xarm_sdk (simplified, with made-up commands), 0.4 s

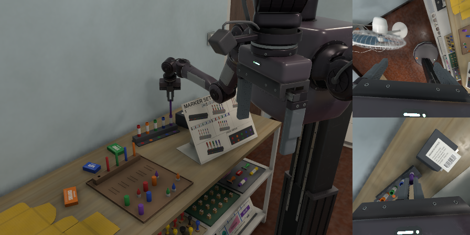R 181 -761 999, -8 -23 -97, -94 33 0, 9. L 397 344 1416, 0 0 -100, 0 -100 0, 110. Base. Camera 670 701 1647, -30 -84 -44, -94 34 -1
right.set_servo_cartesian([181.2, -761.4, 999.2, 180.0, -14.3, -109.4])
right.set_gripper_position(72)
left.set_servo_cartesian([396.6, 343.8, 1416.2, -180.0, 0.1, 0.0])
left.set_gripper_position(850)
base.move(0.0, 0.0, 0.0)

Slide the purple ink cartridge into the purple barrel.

right.set_servo_cartesian([182.3, -761.6, 963.5, 180.0, -14.2, -109.3])
right.set_gripper_position(0)
left.set_servo_cartesian([396.7, 343.8, 1416.2, -180.0, 0.2, 0.0])
base.move(0.1, 0.0, 0.0)
